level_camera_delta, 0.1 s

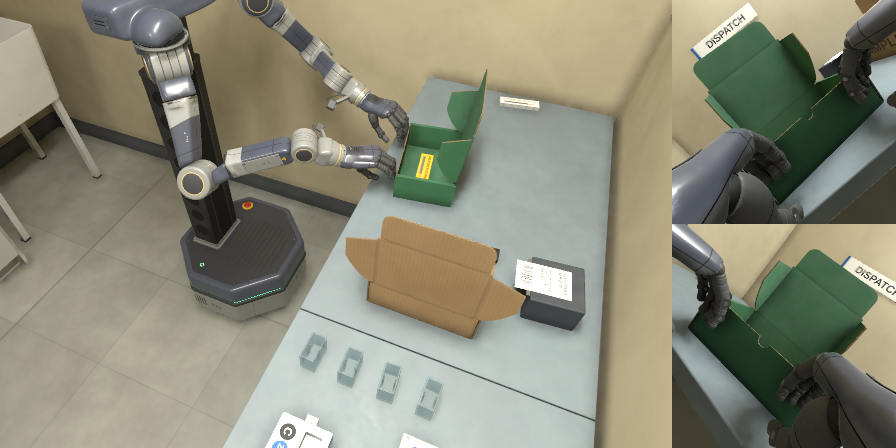R 122 864 956, 51 86 3, 86 -51 6, 24, tips 16 31 122, 21 68 124, 4 71 124, -13 75 121, -27 77 110. L 167 865 1118, 42 86 -28, -72 51 48, 36, tips 15 -23 124, 21 -74 125, 4 -74 125, -12 -75 122, -27 -77 109. Base. Camera 1783, 0 74 67, 100 0 0

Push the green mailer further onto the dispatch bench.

R534499498500508494515t499489502i500506501m500503501r500499500l500499500 L543499494497505495502t500503501i500500500m500500501r500500500l500501500 B500500500
